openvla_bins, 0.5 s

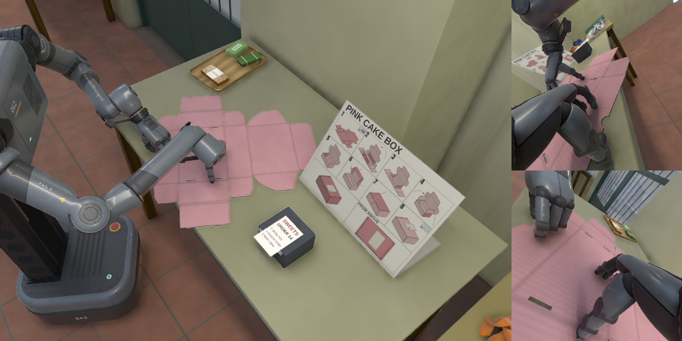R -142 -18 1427, 2 61 79, -1 -79 61, 96, tips 16 -12 122, 28 100 125, 6 101 123, -18 103 121. L -321 -53 1471, 11 68 73, -82 -35 45, 30, tips 19 -14 108, 27 -77 109, 6 -44 75, -13 -40 66. Base. Camera 1107, 0 -63 -77

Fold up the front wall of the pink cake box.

129 128 129 128 128 128 215 129 132 129 128 126 128 128 127 129 128 128 128 129 128 128 128 128 128 71 126 126 128 128 128 128 128 128 128 128 128 128 128 128 128
